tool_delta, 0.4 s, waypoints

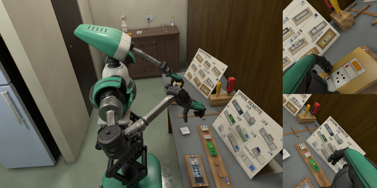R 189 676 751, 1 100 0, 91 -1 41, 66, tips 16 6 125, 23 87 126, 6 87 126, -10 40 66, -21 39 60. L 207 915 1414, 0 100 -1, -100 0 -1, 55, tips 15 -10 124, 24 -81 125, 6 -80 125, -10 -40 67, -21 -39 59. Base. Camera 993, -6 56 83, 99 10 0

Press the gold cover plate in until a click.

R500502500500500500501t500500500i500500500m500500500r500500500l500500500 L499502516499500500499t501497500i500498500m500497501r500500500l500500500 B500500500
